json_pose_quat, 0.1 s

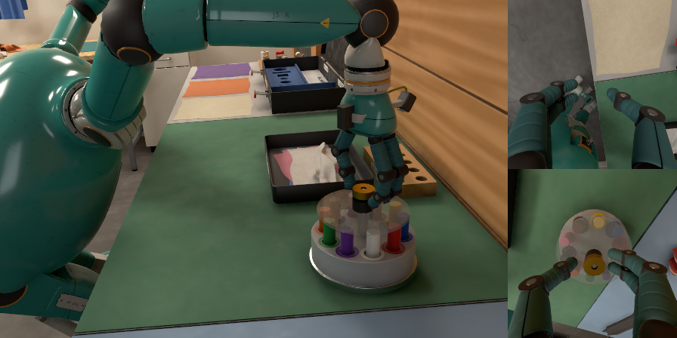R 300 -701 125, 1 0 -100, -8 -100 0, 44, tips 0 -30 145, 12 30 146, -12 31 146. L 426 245 232, 1 0 -100, 71 -71 0, 42, tips 0 30 146, 12 -29 147, -12 -29 146. Base. Camera -164 -1115 433, 51 76 -40, 81 -58 -7
{"right": {"position": [0.300, -0.701, 0.125], "rotation": [0.002, -0.999, 0.040, -0.004], "gripper": 0.044, "thumb": [0.000, -0.030, 0.145], "index": [0.012, 0.030, 0.146], "middle": [-0.012, 0.031, 0.146]}, "left": {"position": [0.426, 0.245, 0.232], "rotation": [0.000, -0.924, -0.383, -0.005], "gripper": 0.042, "thumb": [0.000, 0.030, 0.146], "index": [0.012, -0.029, 0.147], "middle": [-0.012, -0.029, 0.146]}, "base": [0.000, 0.000, 0.000]}

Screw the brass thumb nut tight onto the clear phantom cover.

{"right": {"position": [0.299, -0.701, 0.126], "thumb": [0.000, -0.031, 0.145], "middle": [-0.012, 0.031, 0.147]}}
